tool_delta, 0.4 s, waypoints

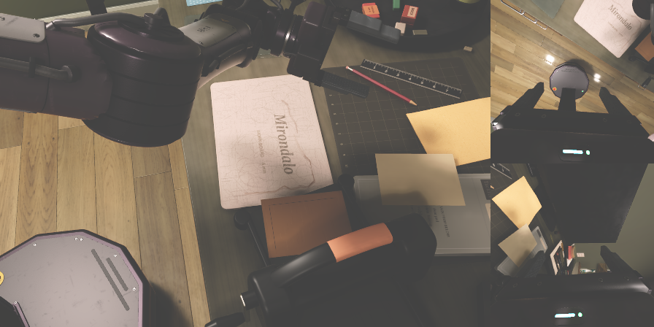R 169 522 524, 93 19 -30, 18 -98 -6, 110. L -253 425 592, 0 100 0, 59 0 -81, 110. Camera 1507, -4 83 56, 100 4 0

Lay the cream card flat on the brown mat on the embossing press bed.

R500420516 L500501581500500500500
